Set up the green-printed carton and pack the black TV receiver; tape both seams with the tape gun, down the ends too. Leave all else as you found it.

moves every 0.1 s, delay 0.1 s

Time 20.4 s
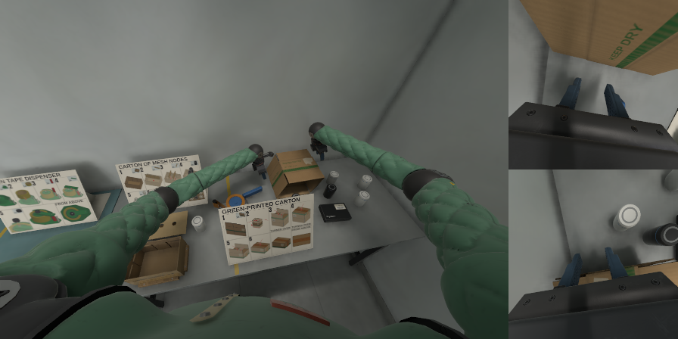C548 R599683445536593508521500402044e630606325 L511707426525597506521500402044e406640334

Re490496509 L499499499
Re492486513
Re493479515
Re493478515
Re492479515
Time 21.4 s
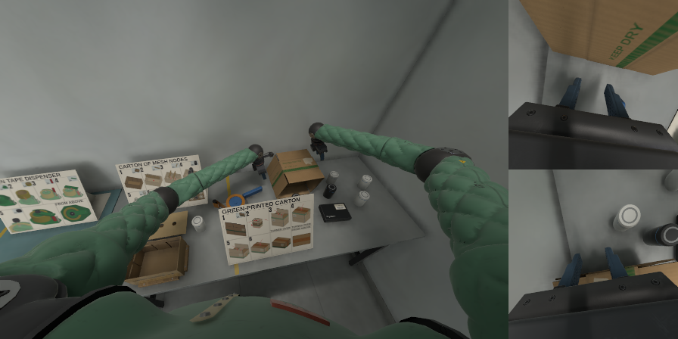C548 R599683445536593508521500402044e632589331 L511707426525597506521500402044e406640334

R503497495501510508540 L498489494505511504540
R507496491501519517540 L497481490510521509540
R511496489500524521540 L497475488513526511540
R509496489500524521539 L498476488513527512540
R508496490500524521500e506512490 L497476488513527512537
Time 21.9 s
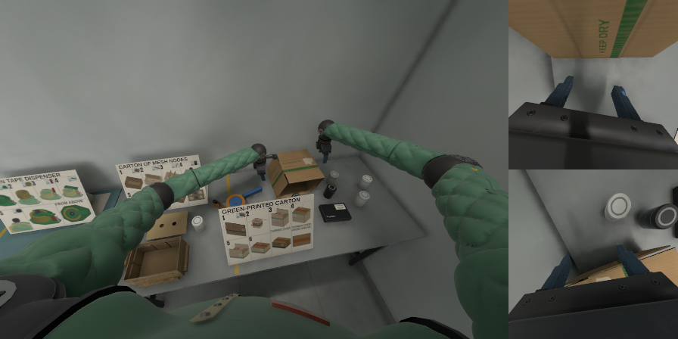C548 R602682441512599501491502400096e639593325 L510699422515598515486517402090e400635337

R508495491501524522500 L498476489513527511500
R507494493501523522500 L497477489512527511500
R509495492501524522500 L498475489513527511500
R508494492500523521500 L498476488513526511500
R510494492500524522500 L499475488513527512500
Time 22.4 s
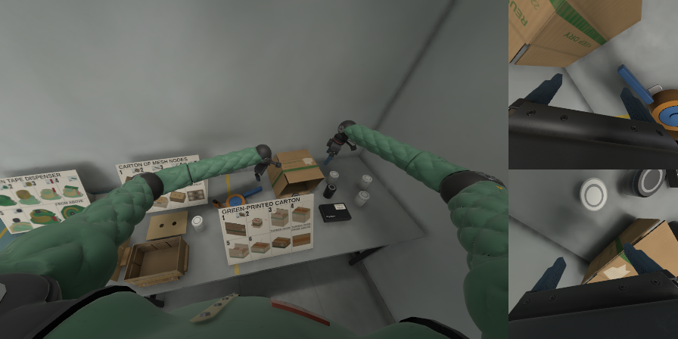C548 R607681438475597505451492413108e648599313 L509688416507594533439530427108e392625341

R510493493501526524500 L500475489512527512500
R511495493501528525500e510519477 L500475489513527511500
R510497494501527524500 L500477489513528511500
R507499496501523521500 L499481490513527511500
R504504498501518517500 L500489494511522510500
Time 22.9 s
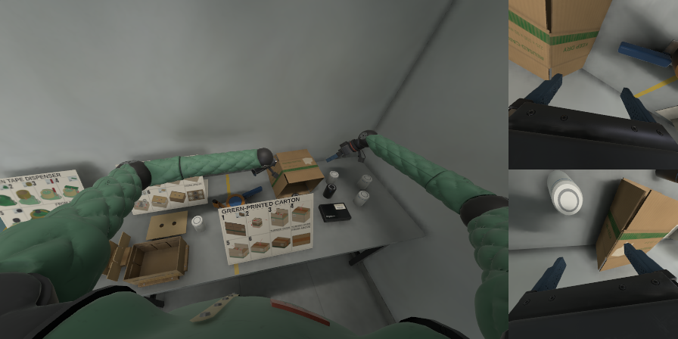C548 R612679436445580524426466442108e657607298 L510676412508586551408526472108e385614346

R503509499500515514500 L500499497509518508500
R498514501500510509500 L501511501505512505500
R494519503500506505500 L501521505503507502500
R489528505 L502533508e514510500
R486537506 L502540510e518514500
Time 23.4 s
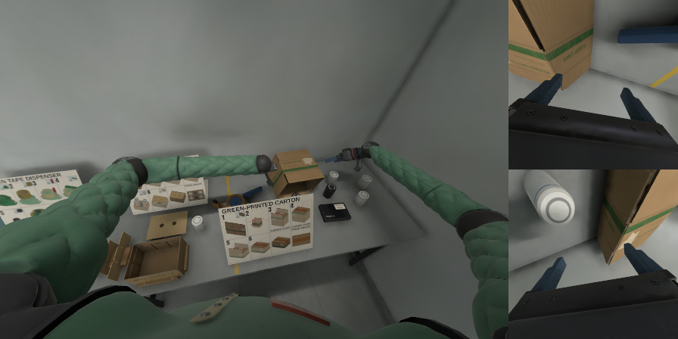C548 R611689437438571534423454455108e654615295 L511684413512582557402519493108e385613346

R484540507 L502542511e521518499
R485540506 L501542510
R490525503 L500525507
L499508502
L500498498
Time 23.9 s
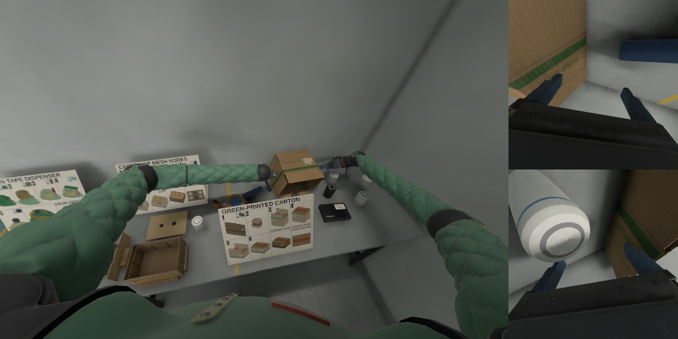C548 R606705439438571534423455454108e645623299 L512700417512582557402519493108e390619344

hold
hold
hold
R499498501
R499498501 L499499501
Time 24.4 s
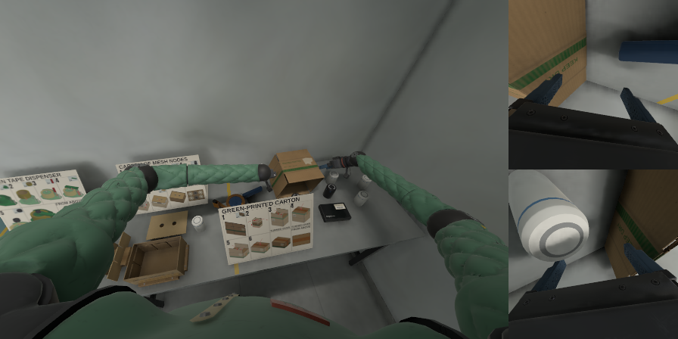C548 R606704440438571534423455454108e644623300 L512700418512581557402519493108e390619345

L499499500
hold
hold
R492498498500498501500 L506498497500498501500
R486498499500497501500e484502515 L512498496500497501500
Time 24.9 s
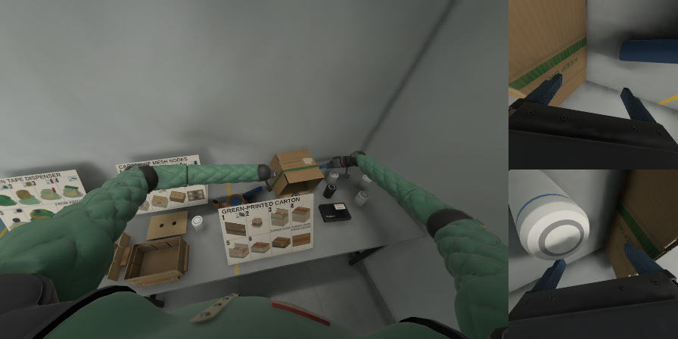C548 R605704440437570534424454454108e644623300 L512700418511582557402519492108e392620345

R485499499500497501500e485502515 L514498496
R488498499500498501500 L510499498500498500500
R489498497 L508499499
R491497497 L506498500
R493498497 L504497500
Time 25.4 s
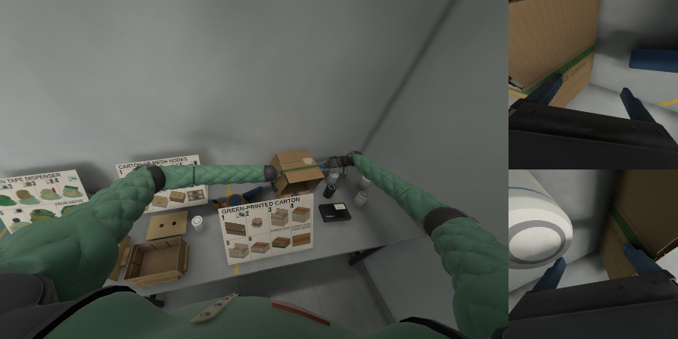C548 R600704440435570532426453452106e643623301 L518700417509582557402518489106e397621346

R493496497499500499500 L503495500499501499500
R494484496494500498500 L503482500494501498500
R495470495488499496500 L503467499487500496500
R497461492483499495500 L503458497483500495500
R496458489481500494500e499470526 L502458493481500494500
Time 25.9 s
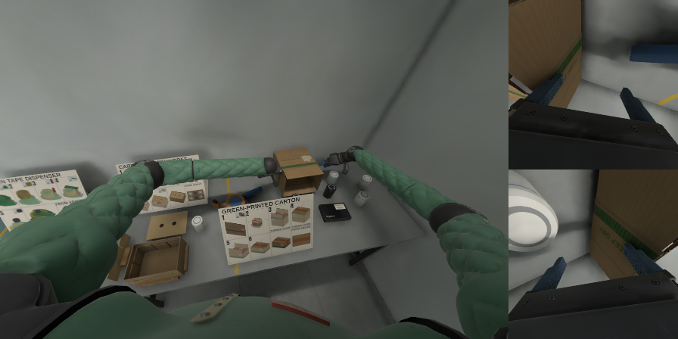C548 R600695438438576521424450459106e646616304 L518690416511589544403519486107e395615349

R497461485479501493500e497470525 L502461491479500494500
R499465482477501492500e493472527 L503465489477501494500
R499474480476501491500 L504474486476501493500
R499483480476500491500 L504484485475500493500
R499491480476500490500 L504493485475500493500
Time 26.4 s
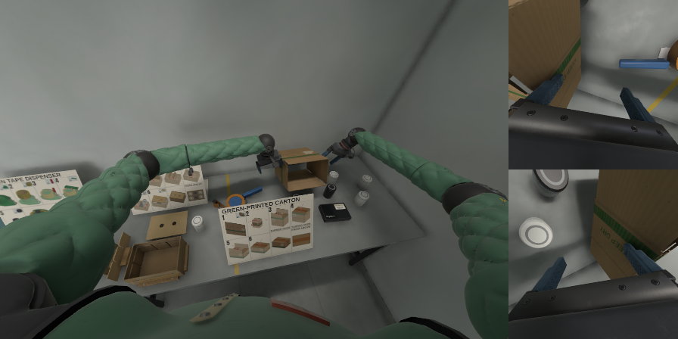C548 R602680430450586490416449481106e648602312 L519676411520598505405521478107e394609352

R499498480476499489500 L504500487476501493500
R498503482476499489500 L503506487476501493500
R498505484476498489500 L503509488475500494500
R498508488477497489500 L503511491475500494500
R497508494479496489500 L502513496477500494500
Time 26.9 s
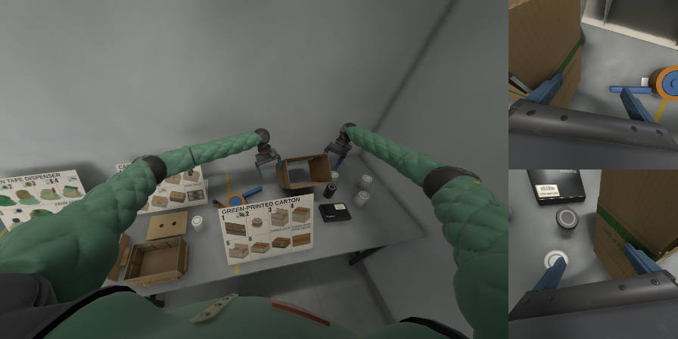C548 R604683422467582454408462499106e635599325 L519680405530588464407519470107e401616350

R493507508489496491500 L499512509
R490506521501496493500 L496512521500499499500
R489507530514497497500e463497523 L495514528513499503500e516493508
R488509531523497499500 L496516528522500506500e508490507
R490510528528498500500 L498515525527500507500e504491506
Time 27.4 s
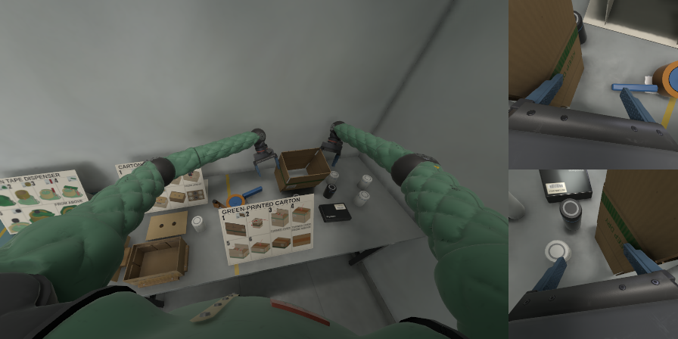C548 R603688433477588458404471492106e623598334 L518686415530590468407521471106e405616351

R491509523528498501500 L498513521527500507500e501494503
R492507515522499501500 L499509514521500505500e504497503
R493503507514499501500 L501503507513500503500
R495496494507500501500 L503497495506500501500
R498492482 L505493483
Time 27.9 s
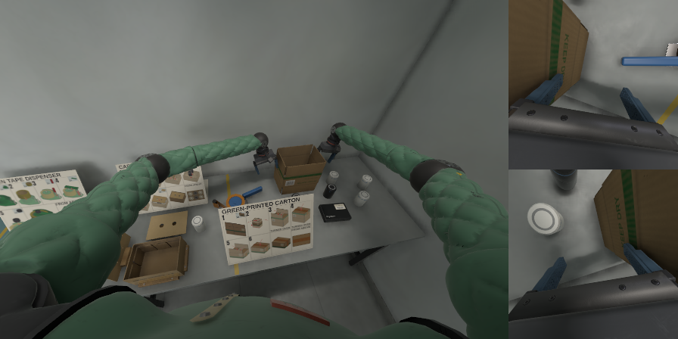C548 R601691439477596486405475482106e634598326 L516690421523597495405521477107e400613351

R500496474 L506496475
R500502475 L507502474
R499504483 L506504482
hold
hold
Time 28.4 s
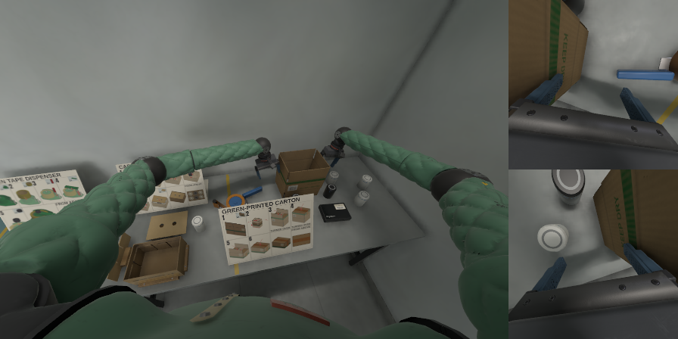C548 R603691431477596487405475482106e642599319 L518691413523597496405521477107e397615350

hold
hold
hold
R501500494501501501460 L497500496501501499460
R507501489502502503460 L494501493502502498460
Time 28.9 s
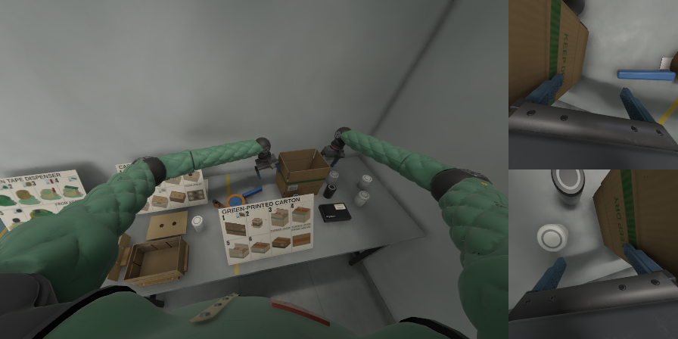C548 R603691431476596487405474482107e643599318 L518691412524597497405522477108e397615349

R510501483503502504460 L494502490504502496460
R510499480504503505460 L496502487506503495460
R507499478504504505460 L497501486507504494460
R507500480504504505460 L498502486506503494460
R503500487502502504460e502504495 L499501491504502496460
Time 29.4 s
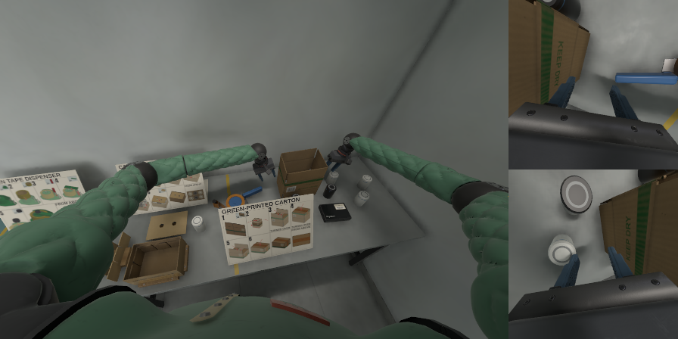C548 R608692422468595495407467486032e654600306 L516692407532595504407532485043e388618344

R501499495500501502468 L499500497501501498460
R499498500500500500500 L499499500500500499476
hold
R499498499
hold
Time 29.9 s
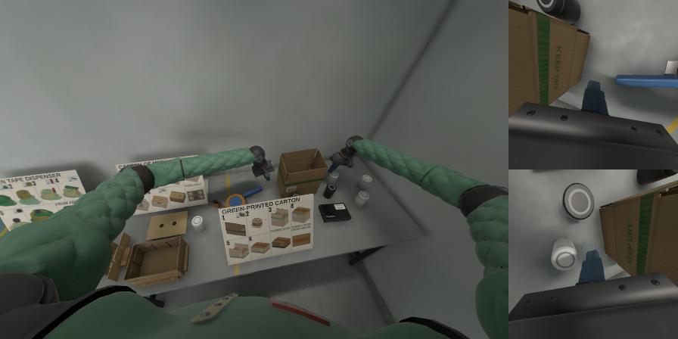C548 R608693420466594495407466486000e655600305 L516693406534594505407534486000e387619343

hold
hold
hold
hold
hold
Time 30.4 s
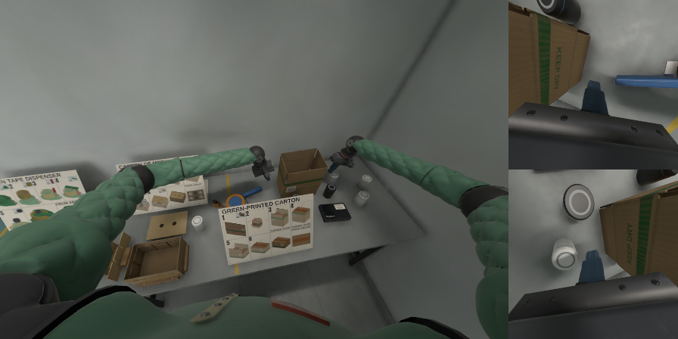C548 R608693421466594495407466486000e655600305 L516693406534594505407534486000e387619344

R481503498499498507500 L515503500501499493500
R465506497498497514500 L531507500503497486500
R459509496497497515500 L535509499503496485500e519523493
R467504497498497512500 L529505500502497488500
R476502496499498507500 L521501501501499493500
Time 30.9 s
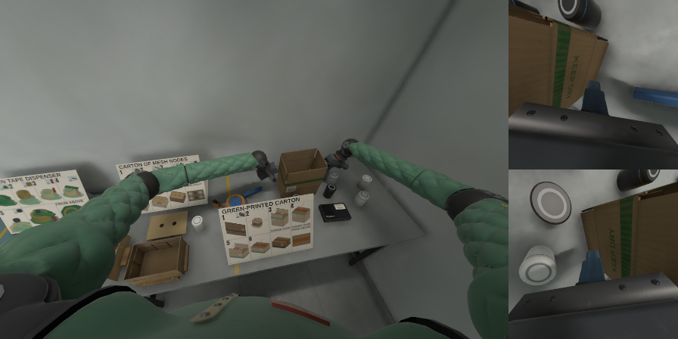C548 R595696420450586490415449484000e650607307 L529696407549587510415550483000e392626341

R483499496 L514500500
R491498497 L506498500501499499500
R495498498500500499500 L502498499501499501500
R497498499502500493500 L501498499499500506500
R497497499503500486500e496489512 L501497499497500513500
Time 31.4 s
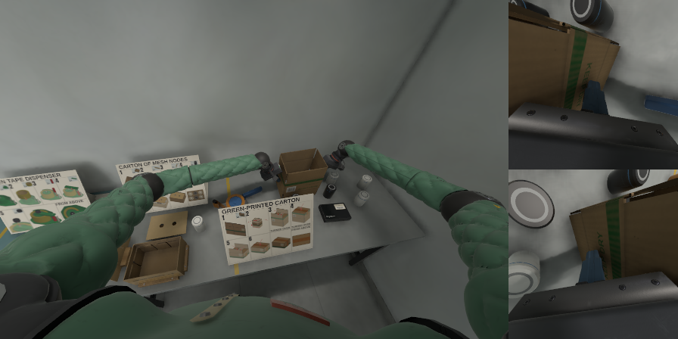C548 R591696419451587491415451483000e649608307 L532696407548587510415549483000e395626342

R498496499503500483500 L501497500497500517500
R497496499503500482500 L501497500497500518500
R497497499504500482500 L501496499496500518500
R497497499504499481500 L500496498496500519500
R499496499504500481500 L499495498496500520500
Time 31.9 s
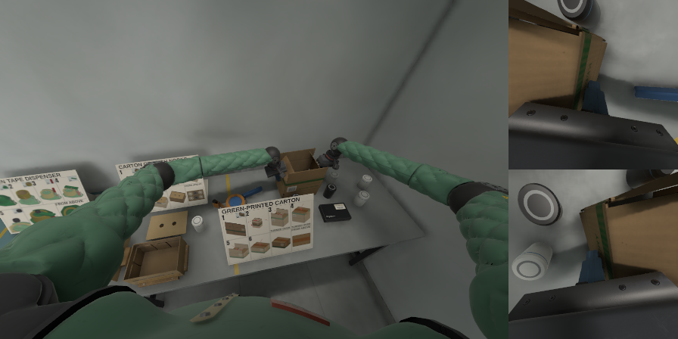C548 R592695419479598497404479481000e651600310 L532695407521598504404521481000e407618350

R500496499503500482500 L497496498497500519500
R500497499502500487500 L498497499498500513500
R500497500501500494500 L498497499499500505500
R508491501500501502500e496498506 L489491497501499497500
R517482502498501507500 L480482495502499491500
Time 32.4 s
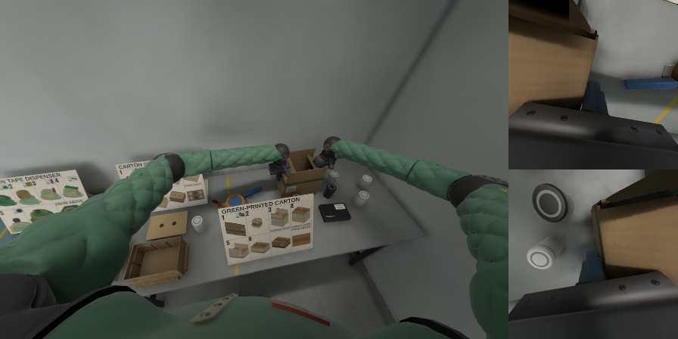C548 R593694419492600499402492480000e650597311 L530694406507600501402507481000e412614354

R518470502498501507500 L479471495502499491500
R509462501499500504500 L487462496501500495500
R506457500500500502500 L494457498500500498500e492483506
R506461500500500502500 L495461499500500498500
R503474500 L497474499
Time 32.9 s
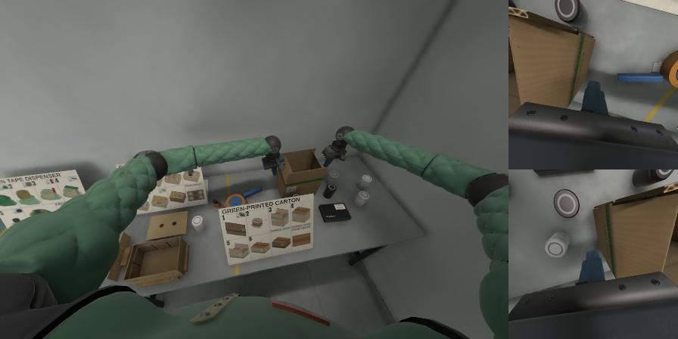C548 R600677421483599497403483481000e657590308 L524677406517599504403517480000e399609353

R500488500
L498498498
L498499499
hold
hold
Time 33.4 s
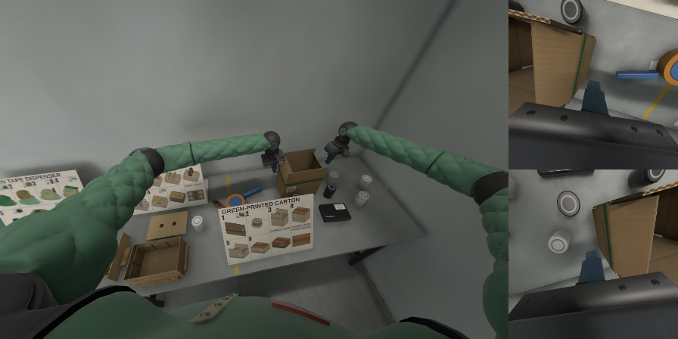C548 R600674421483598497403483481000e657589307 L523674405517599503403517480000e398608353

R500498497 L499498497
hold
R499498498
hold
hold
hold
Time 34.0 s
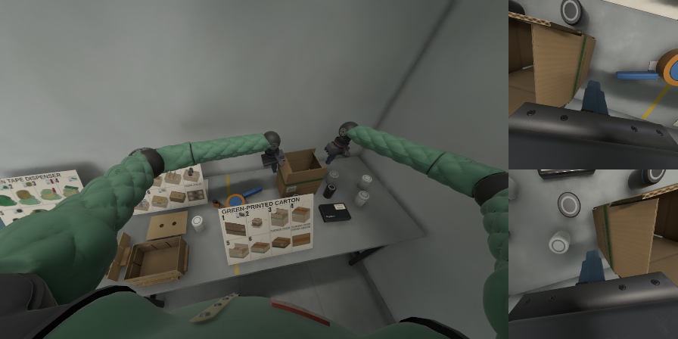C548 R600674420483598497403483481000e657589307 L523674405517599503403517480000e397608353

R499476498500499500540 L500474499500500500540
R498455498501496500540e501484506 L501449499500500500540
R496443498503487502540e503479505 L505431502499501498540
R494449497505478503540 L509433503498501497540
R493452498507471504540 L512432506498501496540
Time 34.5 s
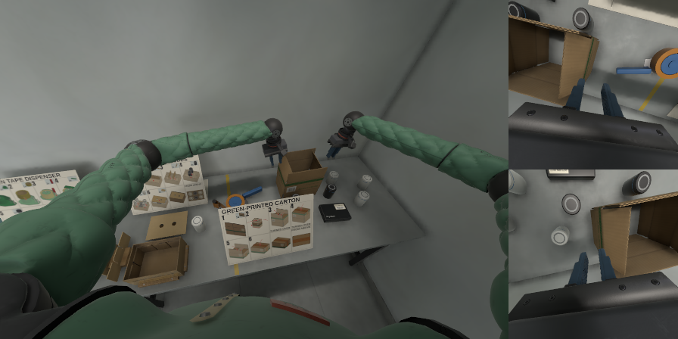C548 R599655420481598498409482464040e661581306 L526651406519598502404519481050e397598357

R492458499508468504540 L514437505497501496540
R492464499508466504540 L515442507497501496529e519477513
R492473498508467504500 L515451507497501496500
R491483497507468504500e494499508 L515467507497501496500
R492491497507469504500e493501509 L514485505497501496500
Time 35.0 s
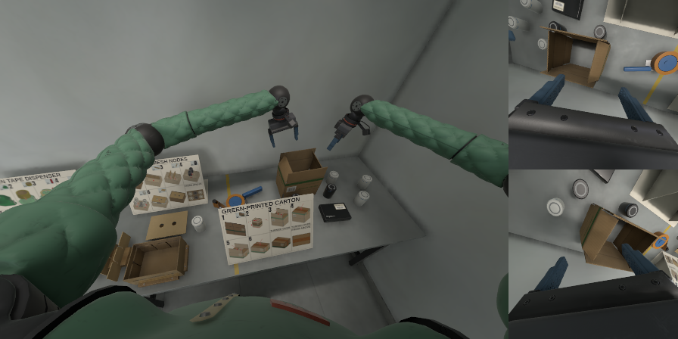C548 R595639420475597499445485418100e663577304 L533625410526597497405525481100e403588362

R491501497508468504500 L515505505498501495500
R492510498508467504500 L514523506498500495500
R491521497509463505500 L516542507497500495500
R491528497509463505500 L516554508497501495500
R494530497507472503500e487518510 L514560506498501496500
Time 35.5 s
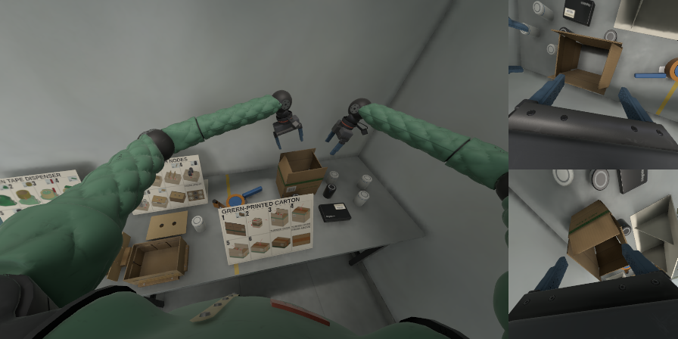C548 R591647419468595495504496400100e661582305 L542639414533594491407531481100e411598361

R496525498504483502500e488513510 L510555504499501497500
R497515498502492501500 L505534500
L500510499500500499500
hold
hold
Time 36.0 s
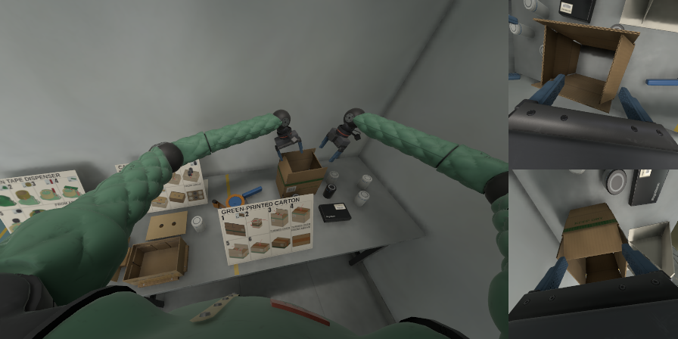C548 R590655418467594494520500402100e660585305 L545655415536593489408534482100e414606358

hold
hold
R499499501 L499499500
R499499501 L499499500
hold
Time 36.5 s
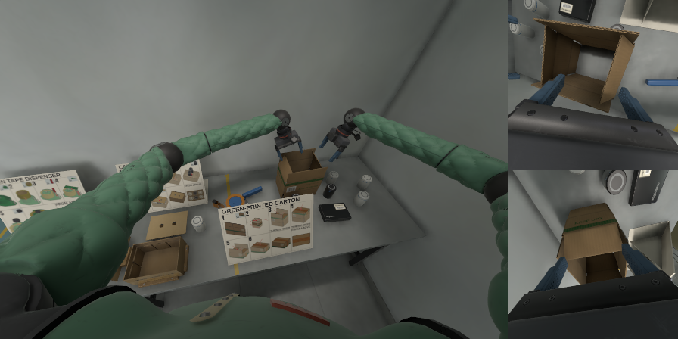C548 R590655419467594494520500402100e659585306 L545655415536593490408534482100e414606358

hold
hold
R499510499 L498503500
R498522501 L497509501
R497529501 L497513501
R495527501500500501500 L498512501500499499500
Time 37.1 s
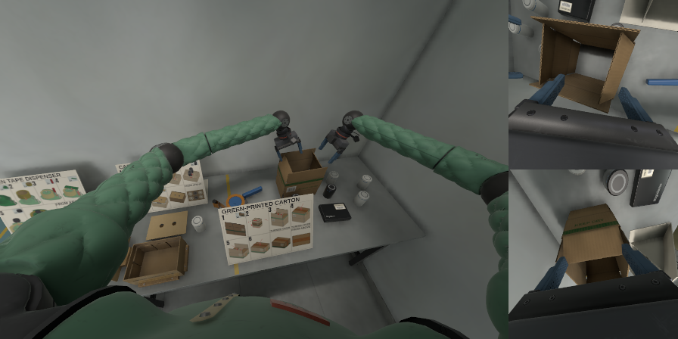C548 R590661419467594494520500402100e658589307 L544658416536593490408534482100e414607358

R489519498499500506500 L507509502
R482511496498500511500 L515507503e526501503
R481508495498500514500 L520506502
R482509495498500514500 L518509502
R483513495497500515500e484522507 L516515502
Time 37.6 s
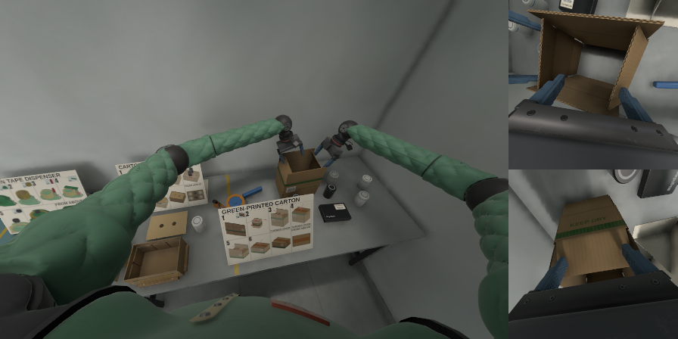C548 R584670418453588491520500402100e655597306 L550663417537592490408534481100e422609358

R483515496497500514500 L515520502500500501500
R486514497498500509500 L513527502499500508500
R490512497 L511532501497500514500
R493508498 L508528500497500516500
L504521499497500515500
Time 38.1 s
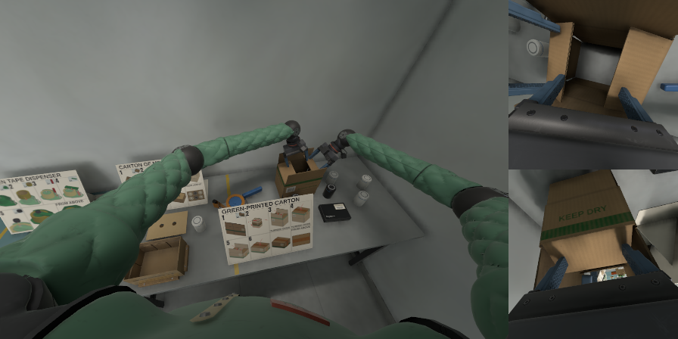C548 R579676418440579488520501402101e652603307 L557675420523596487404520480100e439608360

R496501500500500500500 L502517499497500513500
L500514498498500511500
L499508498499500507500
hold
hold
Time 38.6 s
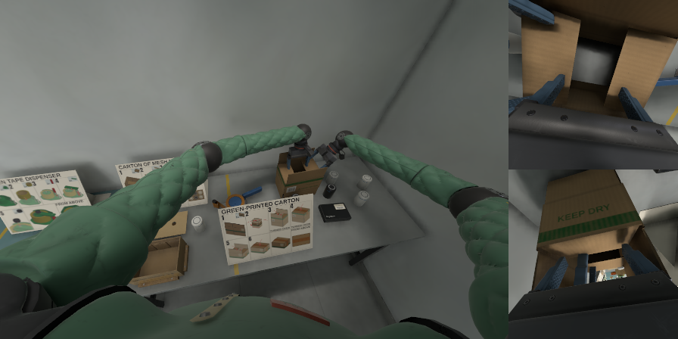C548 R577677417440579488520500402100e651604306 L558681419503599483402499480100e450605359

hold
hold
hold
R508478498500500500460
R516458497500500500460
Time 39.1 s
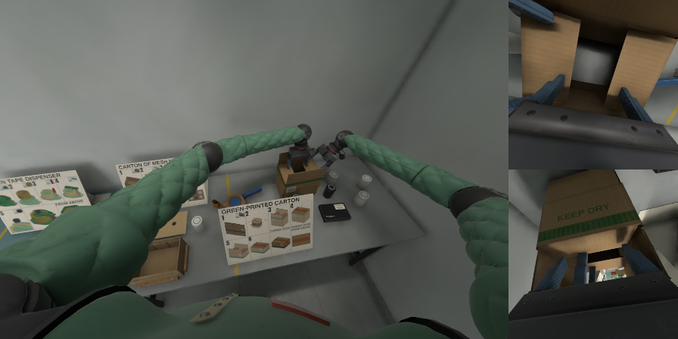C548 R577677417440579488520500402100e652603306 L558681419503599483402500480100e450605359

R521448496501500500460e512479498
R518454491503500499460
R509469477509500498460
R500484462515500496460
R494496452519500495460e531493453
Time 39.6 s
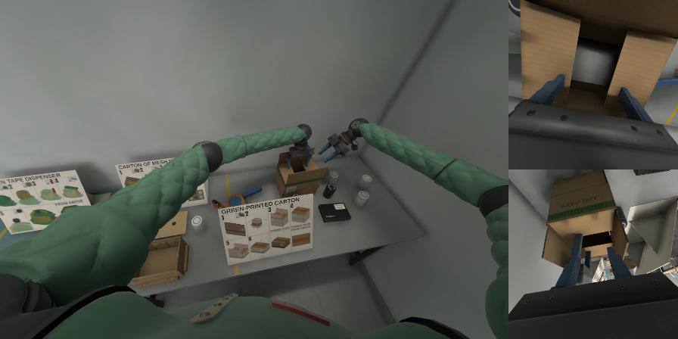C548 R585657411441581495520508402029e665593293 L558681419503599483402500480100e450605359

R493499452520500495500e528492453
R493510460517500497500e518498464
R494519473512500498500
R493516498506500499500
R493507519
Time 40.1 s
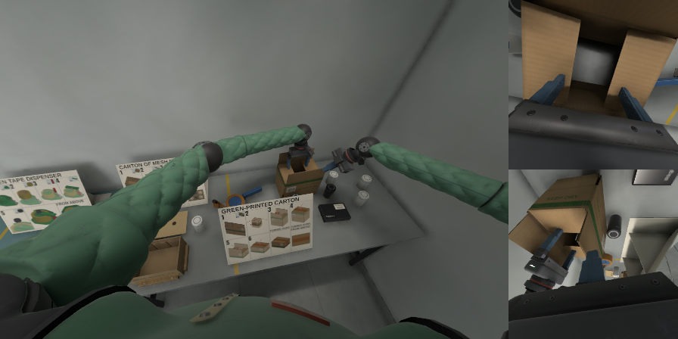C547 R582662393447583519521534408000e675591277 L558681420503599484402500480100e450605360

R492506528
R492510527
R494516522
R495522519
R495526516
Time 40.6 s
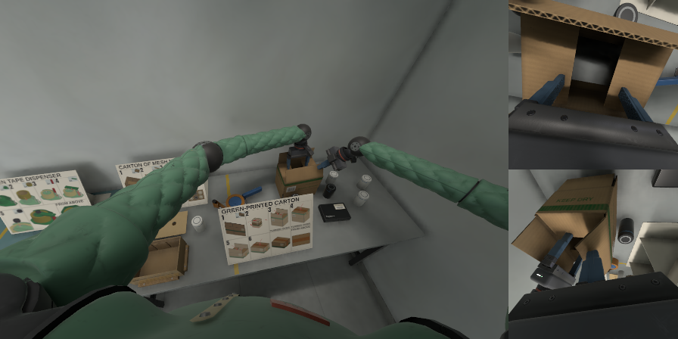C548 R580667405447582519521535409000e668597286 L558681420503599484402500480100e451605360

R496528513e482516520
R497522508
R498513502
R499507499
R499505499
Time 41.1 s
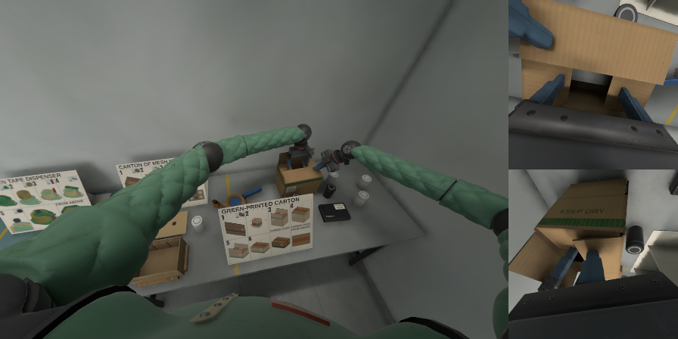C548 R579676411446582519521535409000e664601290 L558681420503599483402500480100e451605360

R499505499
hold
R499503499
hold
hold
